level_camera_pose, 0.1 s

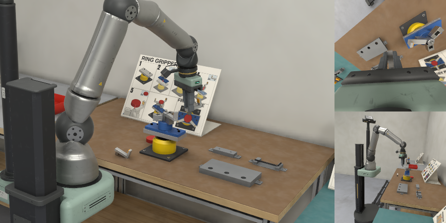R 103 612 1842, 10 99 4, -54 2 84, 15. Base. Camera 1691, 1 32 95, 100 -4 0
R526653711510599504446502584015 B500500500

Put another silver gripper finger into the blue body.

R520650723506600503434502575000
